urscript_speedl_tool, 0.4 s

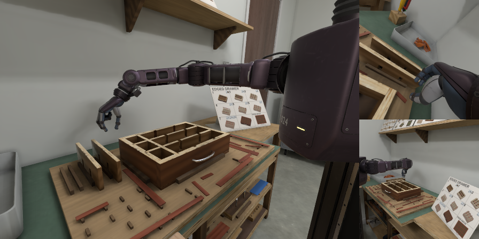R -260 183 593, 0 100 0, -84 0 -55, 25, tips 13 20 105, 20 58 106, 5 58 106, -9 34 55, -18 33 50. Base. Camera 322, 0 25 97, 100 0 0

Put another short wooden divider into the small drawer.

speedl(in_tool([0.109, 0.120, 0.030, -0.01, -0.01, -0.24]), a=5)
rq_move(174)
set_thumb([0.000, 0.000, 0.000])
set_index([0.000, 0.000, 0.000])
set_middle([0.000, 0.000, 0.000])
set_ring([0.000, 0.000, 0.000])
set_little([0.000, 0.000, 0.000])
set_base([0.000, 0.000, 0.000])
